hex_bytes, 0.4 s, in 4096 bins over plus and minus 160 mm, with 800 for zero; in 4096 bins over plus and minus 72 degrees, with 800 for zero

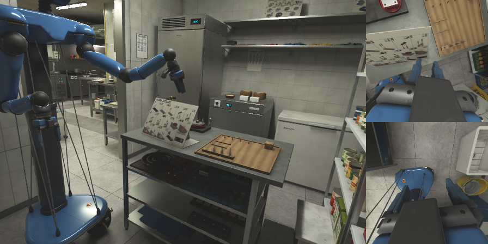R -674 420 1023, 14 99 -6, -35 -1 -94, 94. L -1 153 1304, 36 92 17, 51 -4 -86, 30. Base. Camera 1383, 1 26 96, 100 -5 0

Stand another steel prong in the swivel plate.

800800800800800800000800800800800800800AF8A3C70984B
